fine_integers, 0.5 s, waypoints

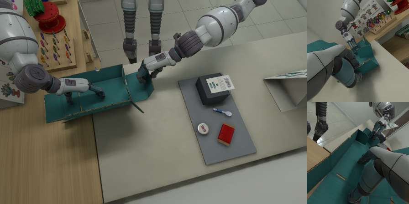R 685 -223 841, 12 7 -99, -34 94 2, 115, tips 23 -11 151, 30 120 156, 6 130 154. L 580 61 877, 20 -24 -95, -31 90 -30, 10, tips 23 -47 148, 30 -73 151, 6 -81 152. Base. Camera 1036 75 1633, -40 2 -92, -4 100 4
68471,-22257,84126,-5222,29688,711,11548,2280,-1063,15109,2968,12021,15608,589,13030,15419,57971,6090,87679,-5132,29092,-4168,968,2314,-4664,14845,2966,-7260,15067,620,-8084,15206,0,0,0

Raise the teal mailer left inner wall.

68406,-22219,82945,-5323,29658,641,11203,2084,-799,15176,2970,11745,15673,588,13036,15412,58117,5953,87864,-5100,29044,-3747,637,2362,-4798,14793,2960,-7200,15023,617,-8062,15182,-4,12,2
